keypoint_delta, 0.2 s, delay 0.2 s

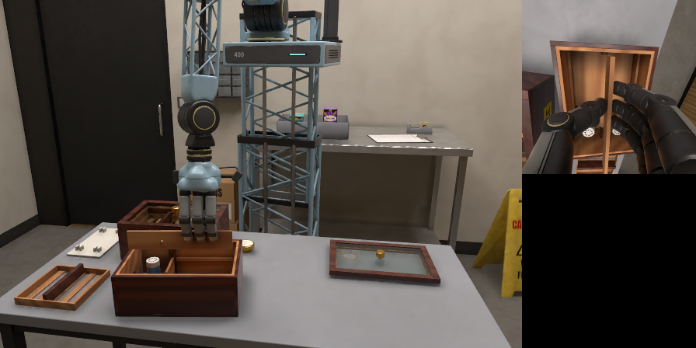R -148 423 942, 0 99 -13, -2 -13 -99, 0, tips 0 -13 176, 30 10 178, 0 11 178, -30 10 178. Base. Camera 1394, 0 28 96, 100 0 0

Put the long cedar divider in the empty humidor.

R503510498501500499501500499t500525487i500486494m500488494r500486494 B500500500
